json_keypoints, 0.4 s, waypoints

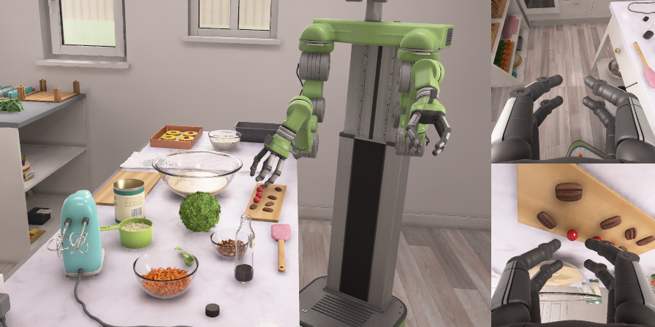R 552 -108 973, 42 -28 -86, 56 83 0, 34, tips 18 -25 147, 18 25 146, -18 25 147, -18 -25 147. L 475 386 1155, 64 30 -71, 43 -90 0, 31, tips 18 24 147, 18 -23 147, -18 -24 147, -18 23 147. Base. Camera 1854 785 1519, -77 -56 -30, -60 80 3
{"right": {"points": [501.9, -73.9, 1076.7, 536.8, -130.2, 973.0, 567.1, -85.2, 973.0], "thumb": [18.4, -24.8, 146.7], "index": [18.4, 25.3, 146.4], "middle": [-18.4, 24.8, 146.5], "ring": [-18.4, -24.8, 146.5]}, "left": {"points": [398.2, 349.6, 1240.4, 485.5, 363.0, 1155.2, 463.7, 409.1, 1155.4], "thumb": [18.2, 23.7, 146.7], "index": [18.4, -23.3, 146.9], "middle": [-18.4, -23.5, 146.6], "ring": [-18.4, 23.4, 146.7]}, "base": [0.0, 0.0, 0.000]}

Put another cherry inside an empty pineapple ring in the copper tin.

{"right": {"points": [513.4, -82.3, 1052.8, 548.6, -138.5, 949.2, 578.9, -93.5, 949.3], "thumb": [18.4, -24.9, 146.6], "index": [18.4, 25.2, 146.3], "middle": [-18.4, 24.2, 146.4], "ring": [-18.4, -24.1, 146.4]}, "left": {"points": [398.2, 349.6, 1240.4, 485.4, 363.1, 1155.2, 463.7, 409.1, 1155.4], "thumb": [18.2, 23.8, 146.7], "index": [18.4, -22.9, 147.3], "middle": [-18.4, -24.2, 146.7], "ring": [-18.4, 23.7, 147.1]}, "base": [-0.1, -0.2, 0.000]}
